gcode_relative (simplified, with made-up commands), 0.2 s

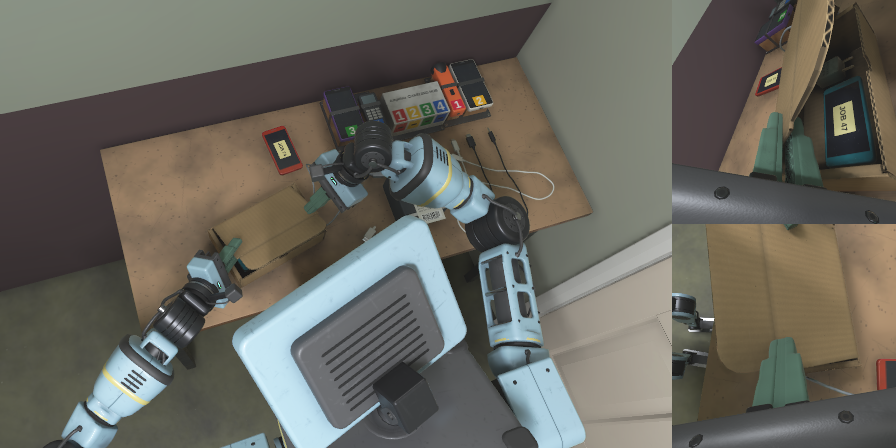R 561 -22 175, -8 51 -86, 95 30 10, 0. L 543 142 115, 65 -69 -33, -55 -12 -83, 5. Base. Camera 153 213 1302, 30 -22 -93, -32 -94 12

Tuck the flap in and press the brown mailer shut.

T1 G91 G1 X-20.5 Y42.3 Z7.9 A-2.0 B2.4 C-2.2 S0.2
T2 G91 G1 X0.0 Y0.0 Z0.0 A0.0 B0.0 C0.0 S0.3
